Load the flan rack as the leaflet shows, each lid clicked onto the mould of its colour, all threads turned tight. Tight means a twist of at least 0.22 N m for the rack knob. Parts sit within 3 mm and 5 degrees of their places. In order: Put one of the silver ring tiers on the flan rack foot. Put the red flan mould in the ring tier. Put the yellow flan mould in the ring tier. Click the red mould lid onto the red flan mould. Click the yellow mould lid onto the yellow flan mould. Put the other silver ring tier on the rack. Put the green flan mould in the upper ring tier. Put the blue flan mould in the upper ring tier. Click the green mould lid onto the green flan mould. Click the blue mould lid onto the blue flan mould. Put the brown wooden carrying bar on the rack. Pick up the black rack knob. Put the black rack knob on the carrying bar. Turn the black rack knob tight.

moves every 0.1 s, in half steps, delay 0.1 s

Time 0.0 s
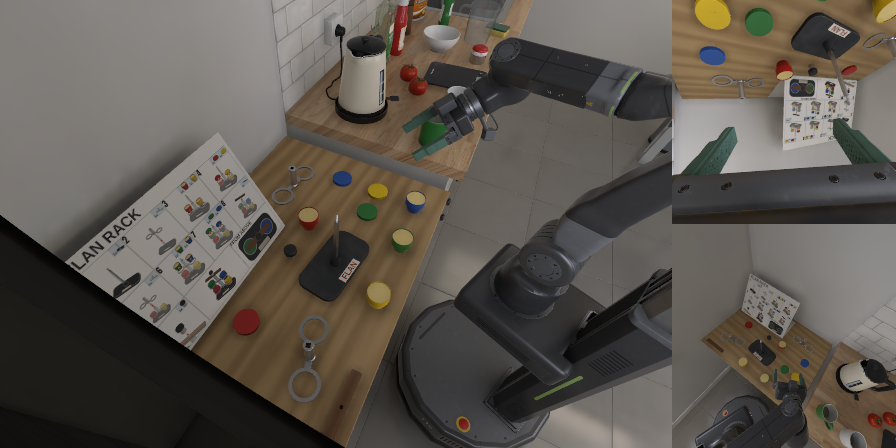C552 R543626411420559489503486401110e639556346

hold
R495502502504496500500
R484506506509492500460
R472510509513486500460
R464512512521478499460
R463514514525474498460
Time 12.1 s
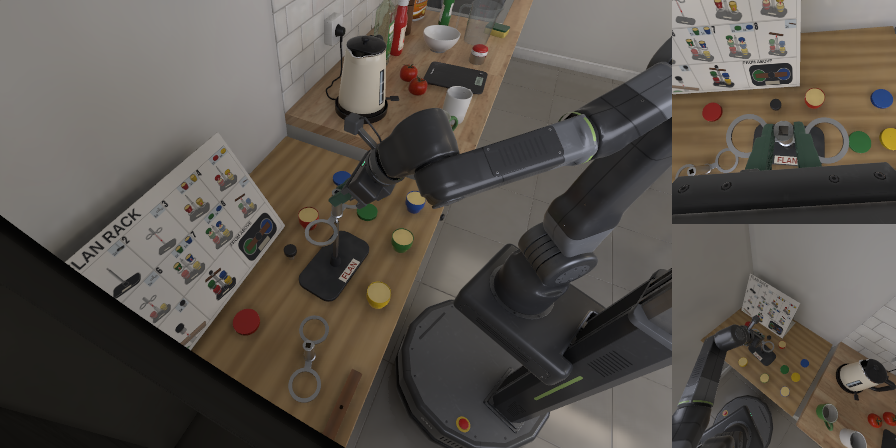C552 R501628369446580526543500590022e620554359

R502528501
R502532501
R502542501
R502554501
R502564501
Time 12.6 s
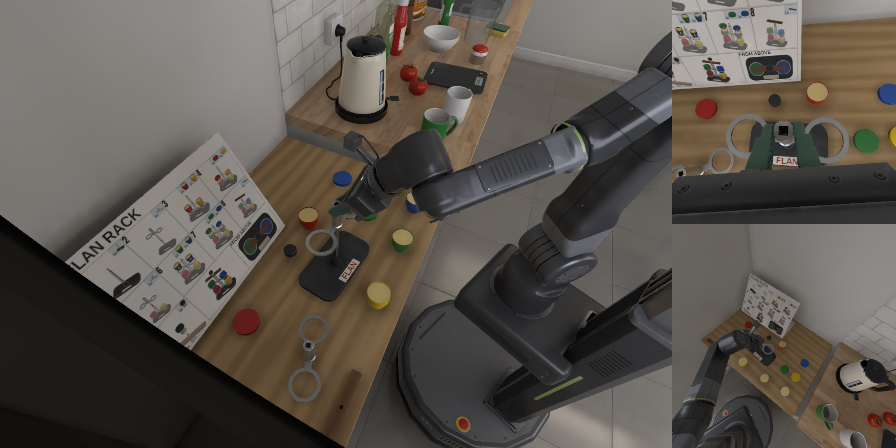C552 R501638369446580526543500590022e615555358

R502570501
R502572501
R502570501
R503562503
R503552503
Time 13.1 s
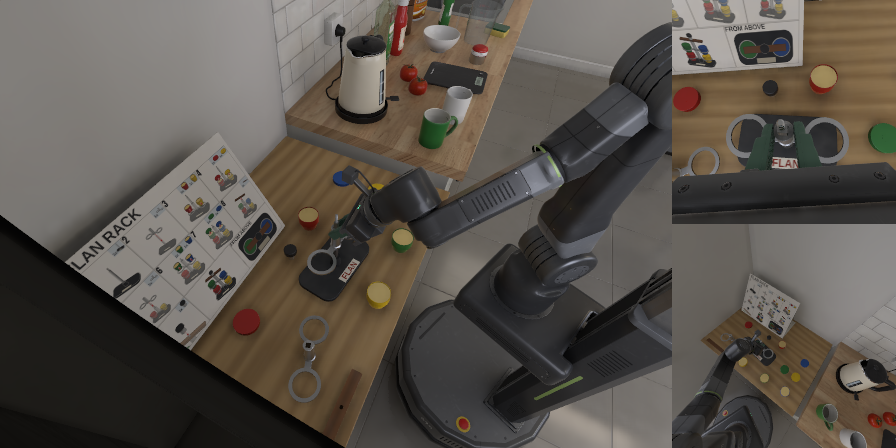C552 R501658369446580526543500590022e604556356

R502538501
R502526501500502500513
R502512501
hold
hold
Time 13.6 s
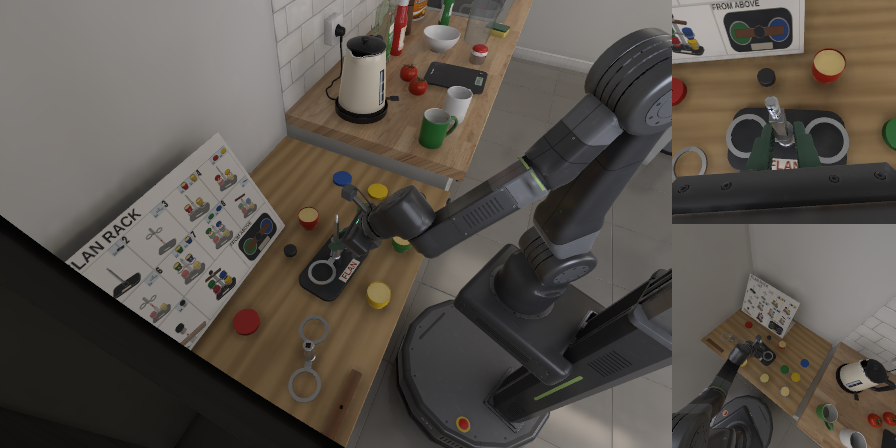C552 R501666369446580526544500590022e599557356

hold
hold
hold
hold
R513482495
R528464493500498500540
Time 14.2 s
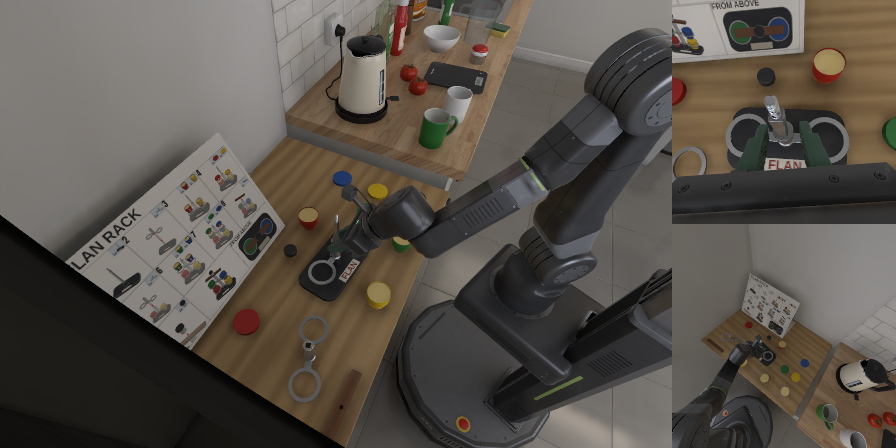C552 R501666369446580526544500590035e601557356

R548454505499494497540
R562454524498490495540
R551470557499486493537
R526490582498482490500
R485510585496480489500
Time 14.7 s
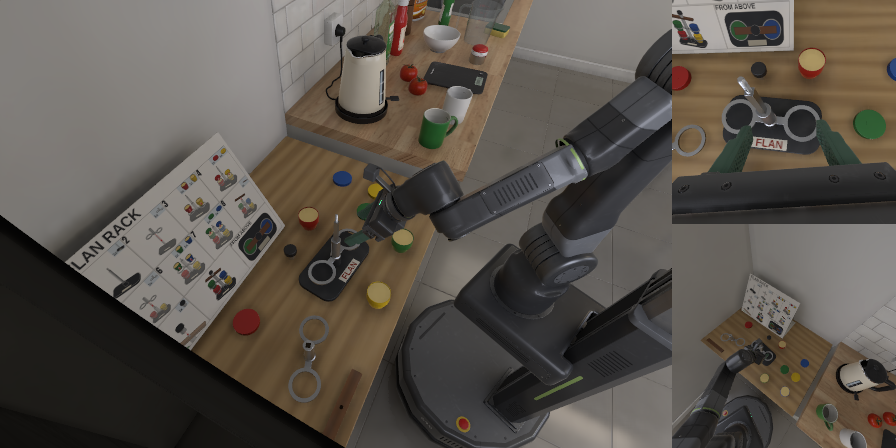C552 R513656376447582520535499594077e618554360

R451524577498480490500
R429538566499482488500
R424544555499482488500
R428546546500482491500
R434542538499486493500
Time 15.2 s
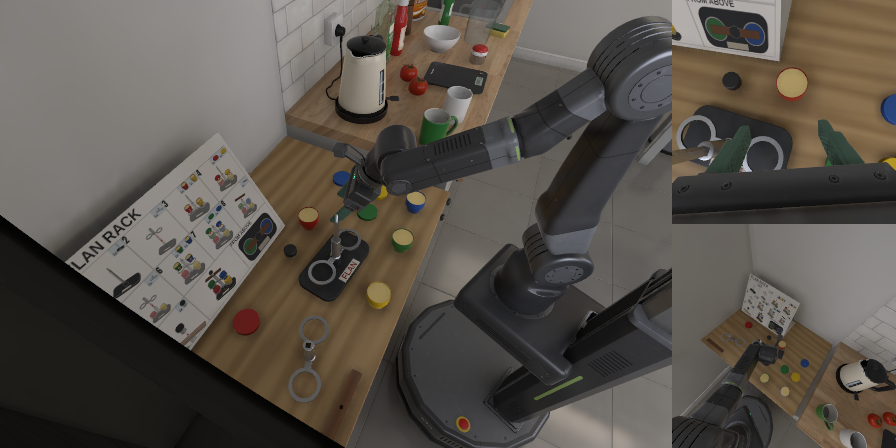C552 R498664395453588508517500599077e593559365

R450534527500490496500
R467524518501494498500
R485510508500498500500
hold
hold
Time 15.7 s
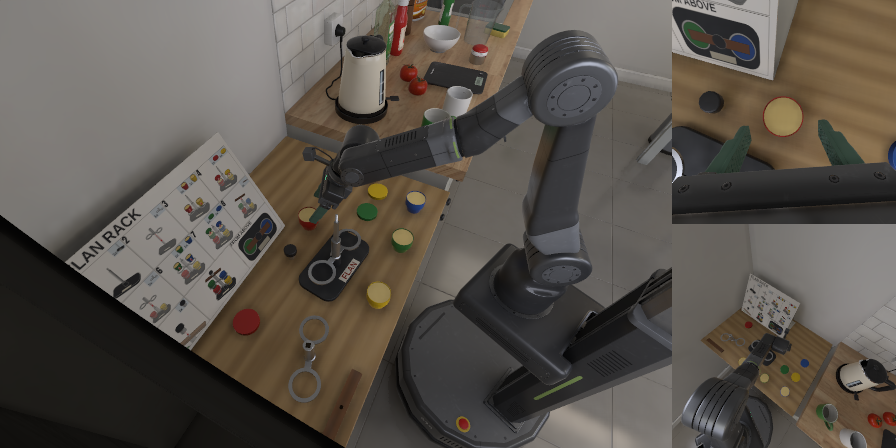C552 R487672400456590504510500600077e582564368

hold
R502498501
R499504502
R493516501
R488526501
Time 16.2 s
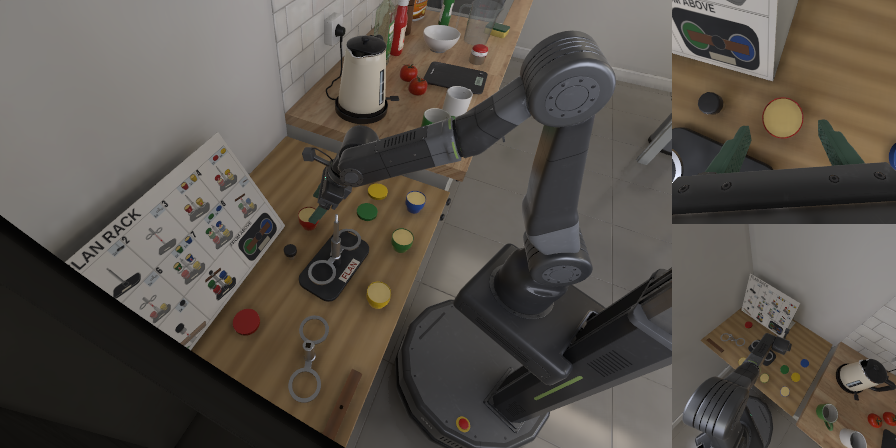C552 R487673400455589504510500600077e580565369

R487532500
R487530500
R488524501
R493516501500500500460
R497508501500500500460
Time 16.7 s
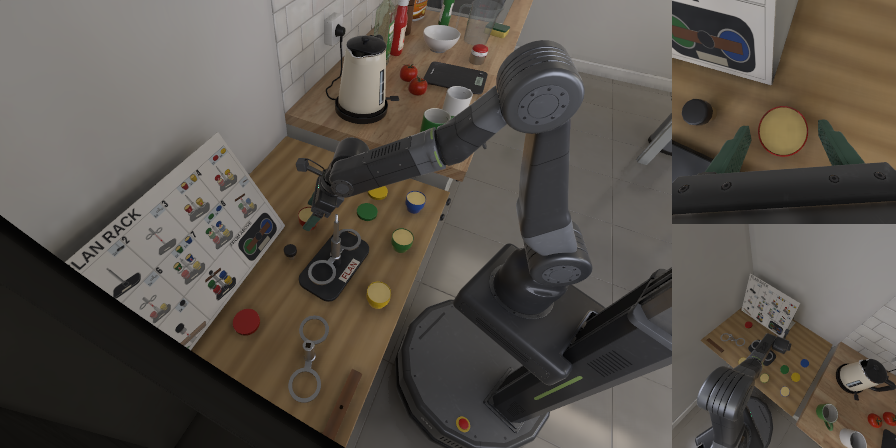C552 R483681401456590504510500600077e574568370

R500502500500500500460
R503500499500500500460
R503498499500500500490
R503498499500500500490
R502498501499500502490
hold
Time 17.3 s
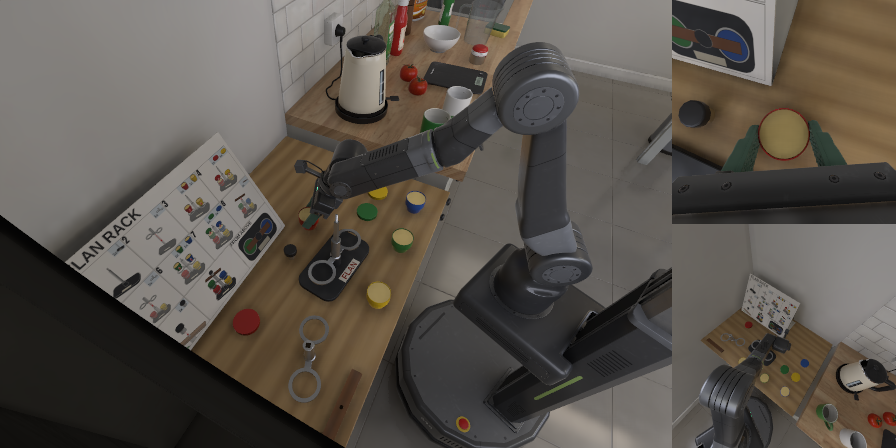C552 R482681400456590504510500600054e573568370

R504498502500500500500
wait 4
R503498499
hold
hold
R503478499500502500500
R502456496500508500500
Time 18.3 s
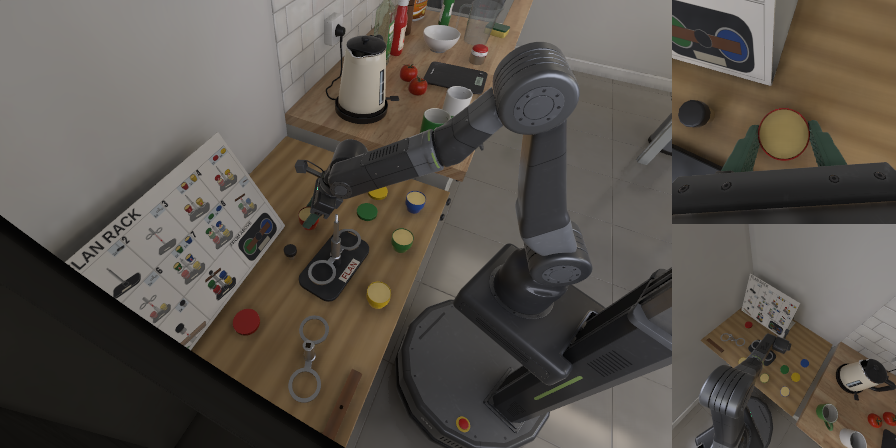C552 R483681401456590504510500599054e574568370

R500434485500518500500
R497422474500528500500
R493424464499532502500
R493434459499534502500
R494444455500536500500
